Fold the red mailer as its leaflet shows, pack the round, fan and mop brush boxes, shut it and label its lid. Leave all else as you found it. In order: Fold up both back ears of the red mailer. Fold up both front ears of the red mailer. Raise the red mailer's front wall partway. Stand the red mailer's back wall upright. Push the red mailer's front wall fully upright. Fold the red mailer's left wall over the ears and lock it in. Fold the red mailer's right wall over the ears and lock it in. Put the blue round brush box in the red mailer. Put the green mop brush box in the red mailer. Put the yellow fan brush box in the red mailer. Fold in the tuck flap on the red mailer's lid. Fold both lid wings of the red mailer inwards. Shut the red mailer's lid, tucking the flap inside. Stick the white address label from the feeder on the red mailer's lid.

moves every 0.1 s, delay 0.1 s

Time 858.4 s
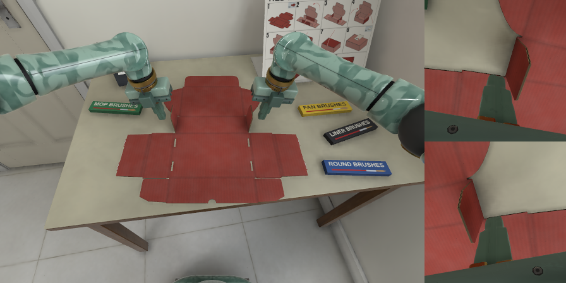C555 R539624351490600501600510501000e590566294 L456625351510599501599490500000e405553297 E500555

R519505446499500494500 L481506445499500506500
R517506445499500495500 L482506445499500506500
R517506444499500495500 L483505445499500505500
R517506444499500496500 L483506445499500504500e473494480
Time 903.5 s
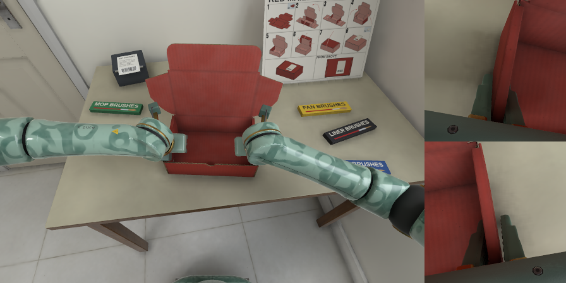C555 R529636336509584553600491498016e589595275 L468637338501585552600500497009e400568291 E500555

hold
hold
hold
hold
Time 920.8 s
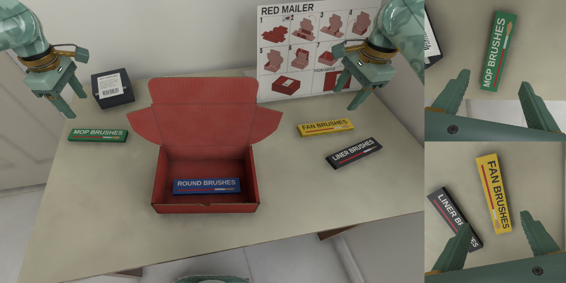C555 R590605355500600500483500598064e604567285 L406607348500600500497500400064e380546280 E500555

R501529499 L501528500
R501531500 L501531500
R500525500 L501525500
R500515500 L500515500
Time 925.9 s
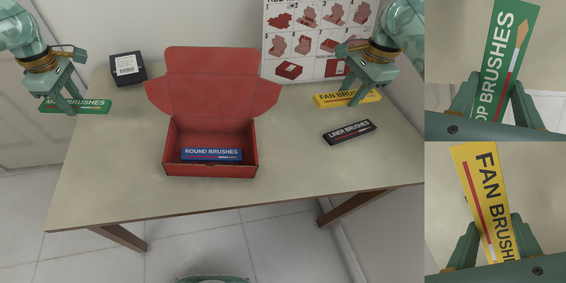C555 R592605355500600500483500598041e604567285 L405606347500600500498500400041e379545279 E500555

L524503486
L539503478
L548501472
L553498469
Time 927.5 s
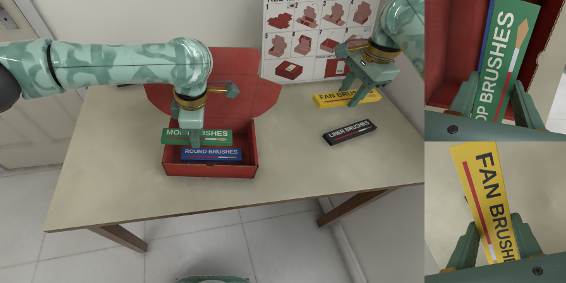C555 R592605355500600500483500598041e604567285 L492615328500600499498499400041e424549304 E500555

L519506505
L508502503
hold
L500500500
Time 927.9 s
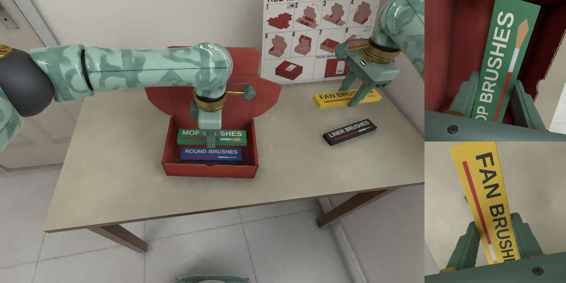C555 R592605355500600500483500598041e604567285 L497617330500600500498500400041e430550305 E500555

hold
L500501499
L499507498
L499516497
L499524497
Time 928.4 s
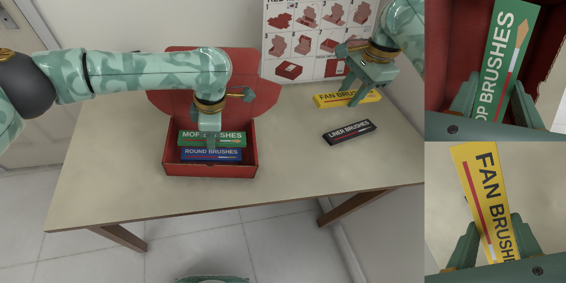C555 R592605355500600500483500598041e604567286 L497620329500600500498500400041e430553304 E500555

L500529498
L500528500
L500524500
L500516499
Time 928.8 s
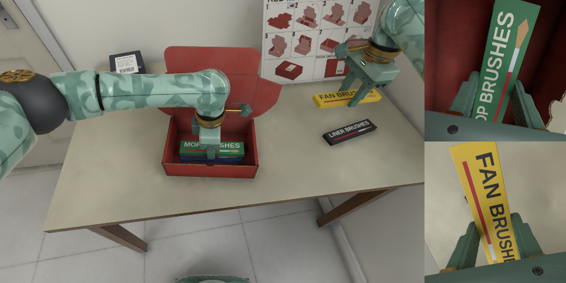C555 R592605355500600500483500598041e604567285 L497632329500600500498500400041e431560303 E500555

L500508499
L500505500
L500504500
hold
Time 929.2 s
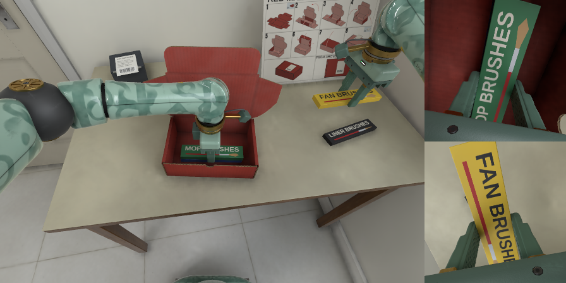C555 R592605355500600500483500598041e604567285 L497635329500600500498500400041e432562302 E500555

L500501499500500500517
hold
hold
hold
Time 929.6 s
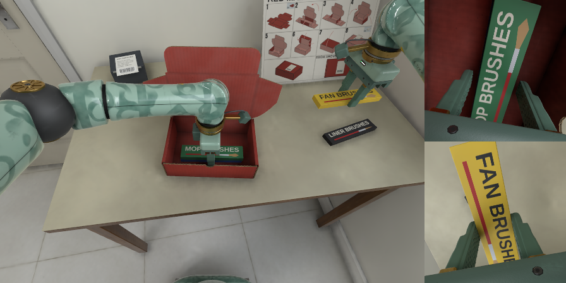C555 R592605355500600500483500598041e604567285 L497636329500600500498500400058e432563302 E500555

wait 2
R491500491500501500500 L500488500
R481501481500502500500 L499474499
R470502470500502500500 L497459498
R461503463500503500500 L494452495
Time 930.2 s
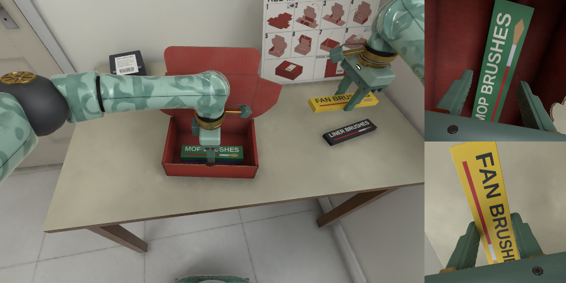C555 R585606349501600501485499599041e608568282 L496626328500600500498500400058e430557304 E500555

R456503459499503501500 L483456485
R454502459499503501500 L470466475500499500500
R452501462499503500500 L462477468
R450501466499503500500 L458484465
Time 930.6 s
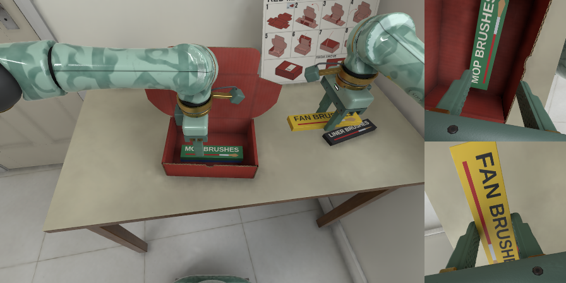C555 R566607332501600501489499599041e611568278 L486611320501600501499501400058e416546302 E500555

R447502472499503501500e486503512 L457490464499499501500
R445502477499503501500e478505517 L457494464
R443503484499503501500e470505523 L461496467499499501500
R442504492500503500500e464504525 L466496471
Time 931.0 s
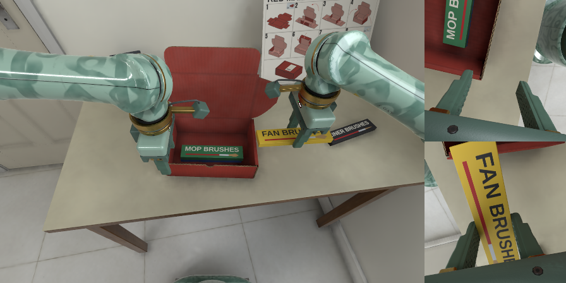C555 R543608323500600500494500600041e603570285 L469608305501600501500501400058e398542295 E500555

R442507499500503500500e457505525 L476496479
R442508503500503501500e453506522 L485497487
R442510507500504501500e449508518 L493499494
R444510510e448508514
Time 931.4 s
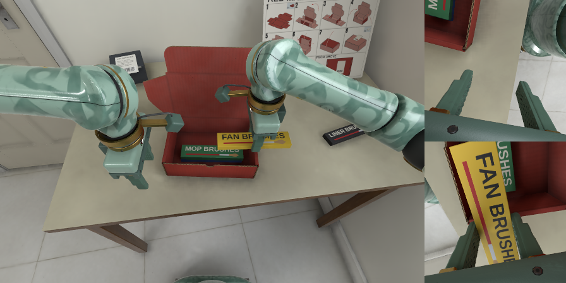C555 R518612324501600500499500600041e583572295 L462606299500600500500500400058e390541290 E500555

R450510511501502500500e451507509
R457509510501502501500
R470507508
R482504505
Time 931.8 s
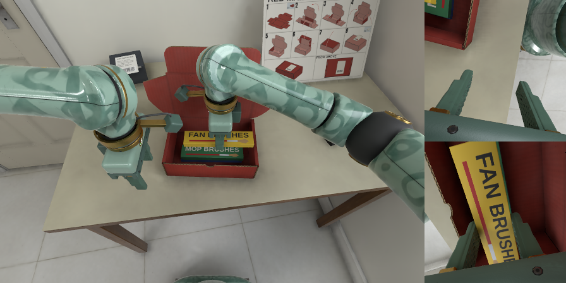C555 R500616328500600500502500600041e565574298 L462606299500600500500500400058e391541290 E500555

R492501503
hold
hold
hold
R500511500
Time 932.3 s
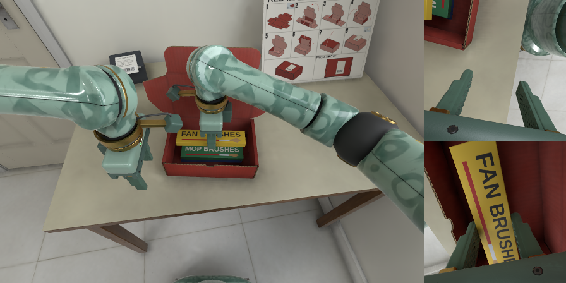C555 R498616329500600500502500600041e562574298 L462607299500600500500500400058e390541290 E500555

R499522501
R499528500
R500527500
R501520499
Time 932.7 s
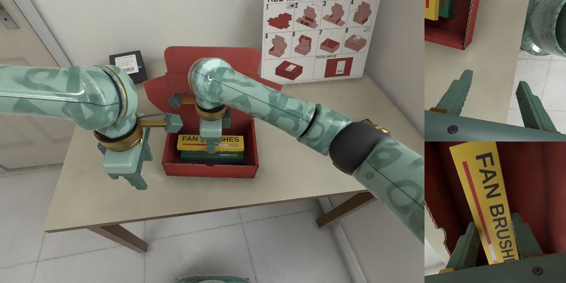C555 R498625329500600500502500600041e561581294 L462607299500600500500500400058e390541290 E500555

R500511499
R500505500
R500504500
hold
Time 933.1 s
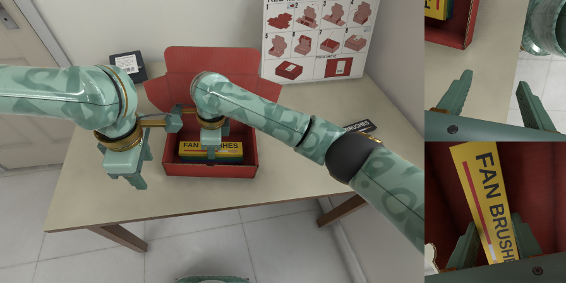C555 R498630329500600500502500600041e561582293 L462606299500600500500500400058e390541290 E500555

R500501499500500500517
hold
hold
hold
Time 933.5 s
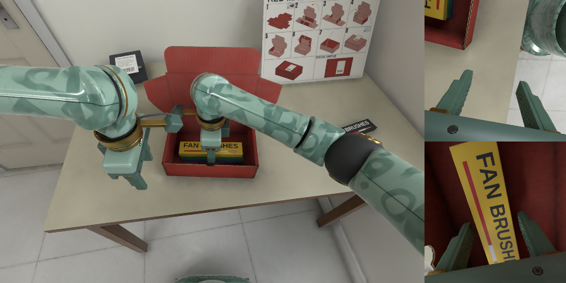C555 R498631329500600500502500600058e561583293 L462607299500600500500500400058e390541290 E500555

hold
hold
R500497500 L500497499e501493500
R500490500e501484502 L500490499e500484498
R500481500e502470503 L500481499501500500500e501476495
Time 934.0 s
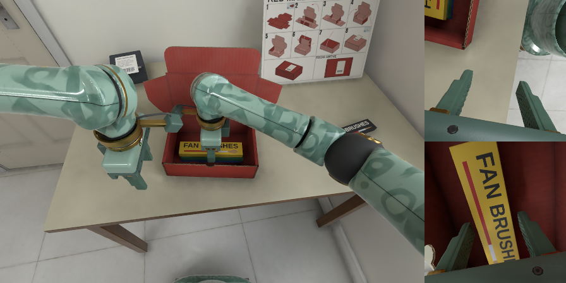C555 R498630329500600500502500600058e561581294 L462606299500600500500500400058e391539290 E500555

R501474499501500500500e503463502 L500475499e501470494
R501472499e502463501 L500473499e501469494
R500474499e500467500 L500475500e501471494
R500479500e498472498 L500479500e501475495
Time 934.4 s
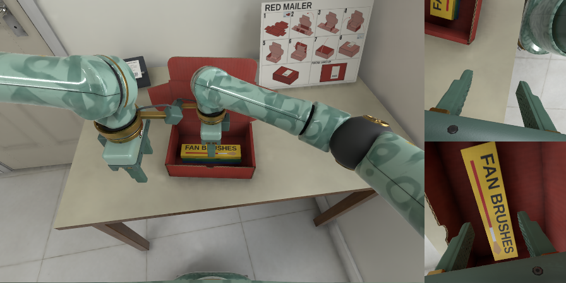C555 R498628333500600501502499600058e562575298 L461604303500600501500501400058e391536291 E500555

R500482500e497474497 L500481499e502478495
R500486499499500500500e497476496 L500485499e502480496
R500492499e497483497 L501492500e502487498
hold
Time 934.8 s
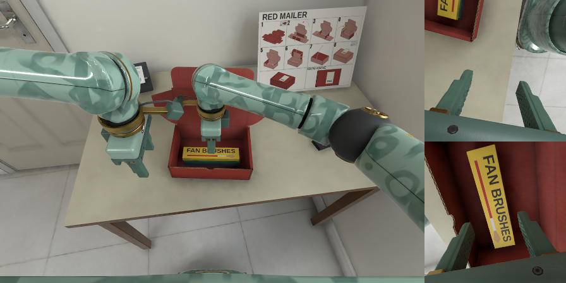C555 R498631336500600500501500600058e560574300 L462607306500600501500501400058e392536293 E500555

hold
hold
hold
R511499492 L498500502
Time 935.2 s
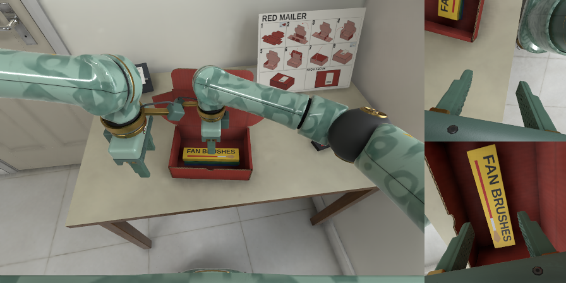C555 R498631336500600500501500600058e561574300 L462607306500600500500500400058e392536293 E500555

R524499483500500500491 L497501506499497500500
R539495476 L496502510494486501500
R550492474500500500464 L495502512489474502500
R551500481 L495502513487467501500
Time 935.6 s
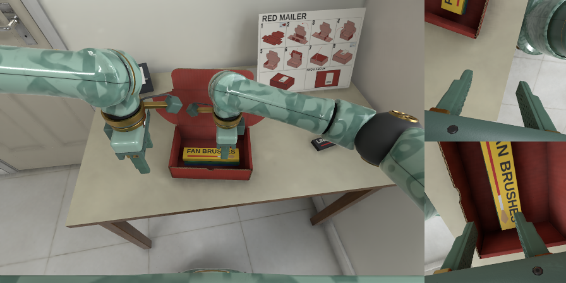C555 R513629328500600501502499600019e579574297 L460608310500600492520492402058e393536293 E500555

R545511490499500500481 L495503513486465499500
R532514495 L495503513486465497500
R519510496 L496502514487466496496
R508504497 L497502514488466495500
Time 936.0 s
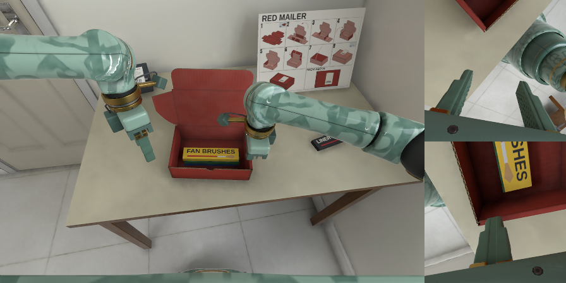C555 R527634325499600501502499600000e591576291 L458609316512596475564473428054e392537293 E500555

L498502515489466493497
L498502516490466491500
R500500500 L498502517491466490497
L499501518493466489500
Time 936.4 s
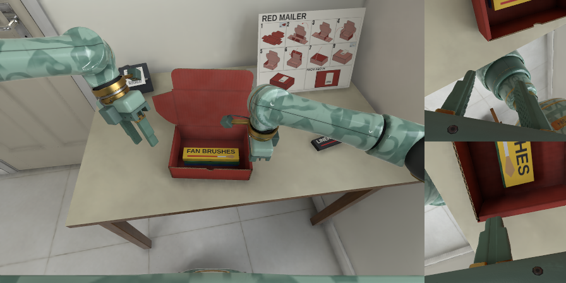C555 R527635325500600500502500600000e592576290 L457611323537589473586456473048e387541289 E500555

L499501518495466488497
L497501519497466487500
L497500520498468487500
L496501519499478491500
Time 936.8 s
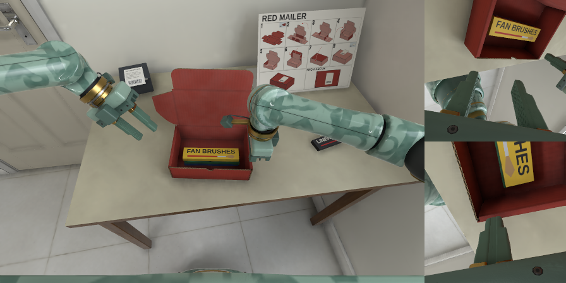C555 R527635325500600500502500600000e592576290 L456611331562578492578440518045e380546281 E500555

L495502518500490496500e500502500
L495503515
L496502512
L496502508
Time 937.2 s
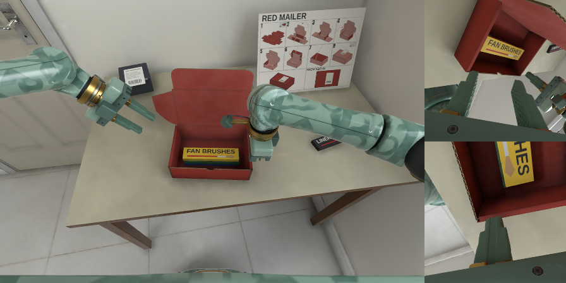C555 R527635325500600500502500600000e592576290 L453613338565576498574438525045e380547281 E500555

R500499499 L497501505
hold
hold
hold
Le499505498
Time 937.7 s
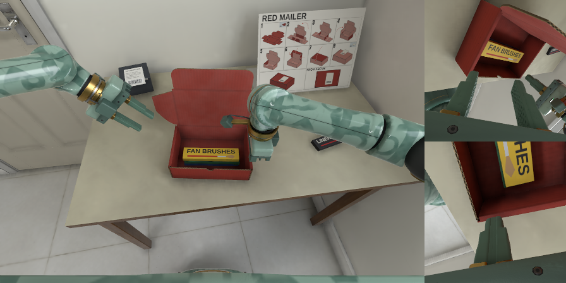C555 R527634325500600500502500600000e592576290 L453613339565576498574438525045e381548282 E500555

Le499513497
Le499521495
L500499500e500525494
Le501526493
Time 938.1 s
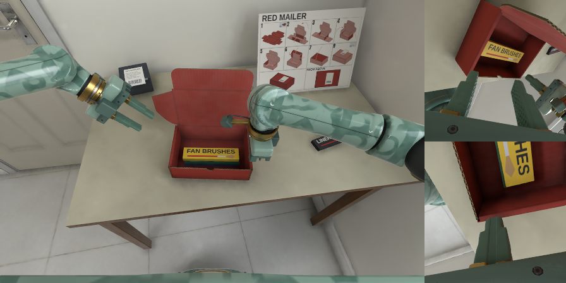C555 R527634324500600500502500600000e592576290 L453613339565576498574438525045e380555280 E500555

Le502525493
Le504525494
L500500500e506526494
Le507527493
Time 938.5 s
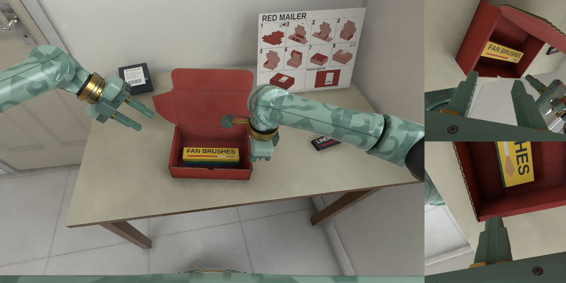C555 R527634325500600500502500600000e592576290 L453613339565576498574438525045e382566277 E500555

L500499500501500500500e509527494
L500499500e511527495
L500499500e514527495
Le517527496
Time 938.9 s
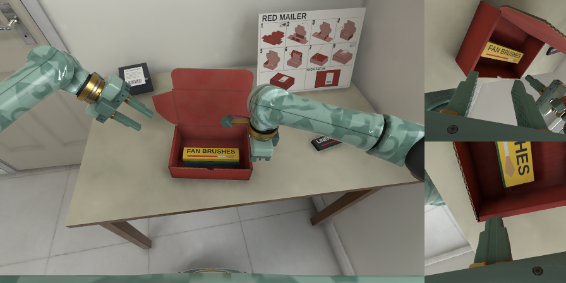C555 R527634324500600500502500600000e592576290 L453613339565576498574438525045e387577275 E500555

L500499500e519527497
Le522526497
L500500500e519520498
Le510510499
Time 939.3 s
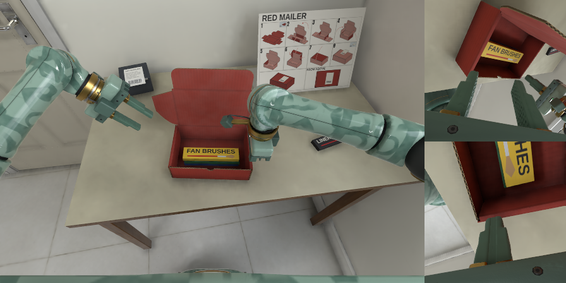C555 R527634325500600500502500600000e592576290 L453613339565576498574437525045e395588274 E500555

hold
hold
hold
Re498509496
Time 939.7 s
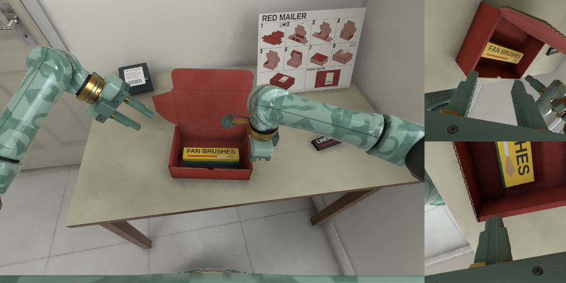C555 R527634324500600500502500600000e592576290 L453613339565576498574438525045e396589274 E500555

Re495519491
Re492524488
Re490524487
Re490521488
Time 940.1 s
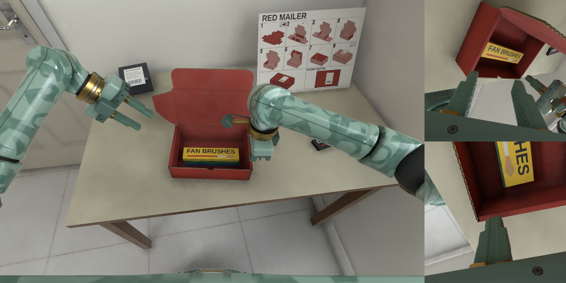C555 R527634325500600500502500600000e589585286 L453613339565576498574438525045e396588274 E500555

hold
hold
R500500500 L500499500498499499500
R500503500 L500493504487492494500
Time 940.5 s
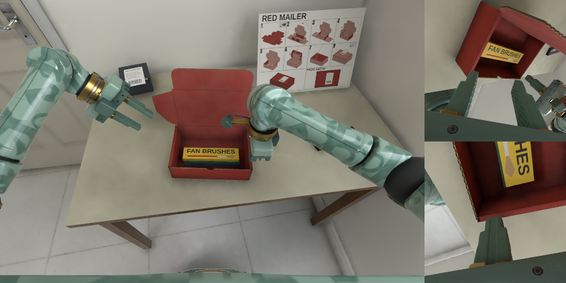C555 R527634325500600500502500600000e588588284 L453613339565576497574437526045e396588274 E500555

R500506500 L500486509475486488500
R499507500 L499479517469483485500
R499507500 L498473523467482484500
R500506499 L499469526467482484500
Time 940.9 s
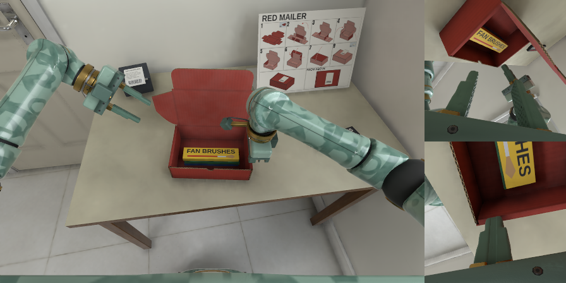C555 R527637325500600500502500600000e587589283 L452605346581558486551445566045e397581282 E500555

R500506499 L504470527468482485500
R500506500 L512473526468482485500e520490519
R500505500 L521477524469482485500e524502513
R501505500 L530484519470482485500e524515504
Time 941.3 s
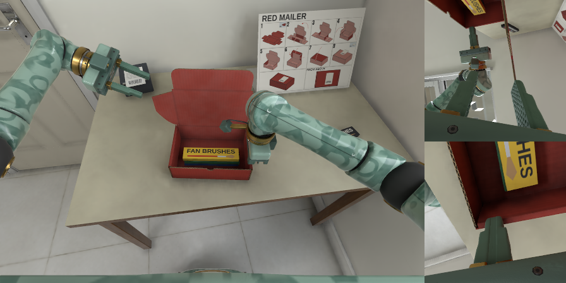C555 R527639325500600501502499600000e587590283 L457593357594531489519476595045e406576291 E500555

L534490513472484486500e518521496
L533495506483490491500e513518494
L529498502494496497500
L521499501
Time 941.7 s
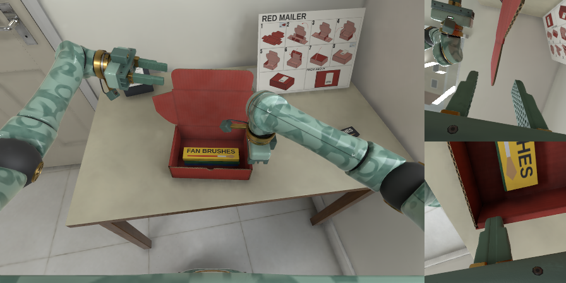C555 R527639325500600501502499600000e587590283 L471590361599517497502501600045e412582290 E500555

L513501500500500500493
L506500500
L502500500501500500493
hold
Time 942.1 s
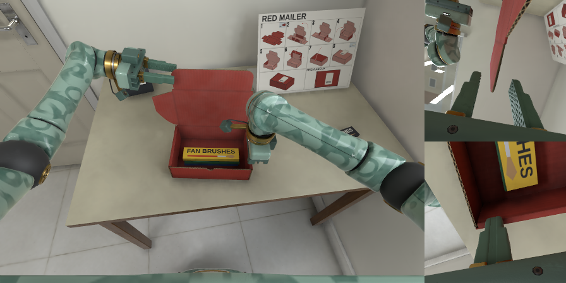C555 R527639325500600500502500600000e587590283 L475590361599517497502501600033e414583290 E500555

L499500501500500500493
hold
L500500500500500500493
hold
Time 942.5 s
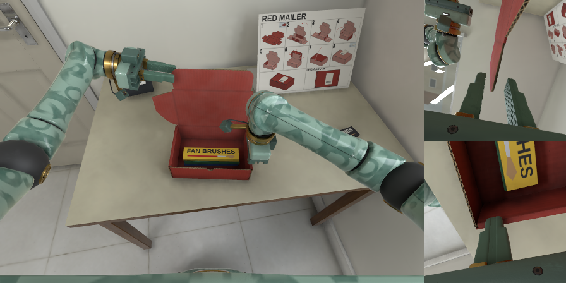C555 R527639325500600500502500600000e587590283 L474590361599517497502501600019e414583290 E500555

L500500501500500500493
L500500501
L501500501500500500495
hold
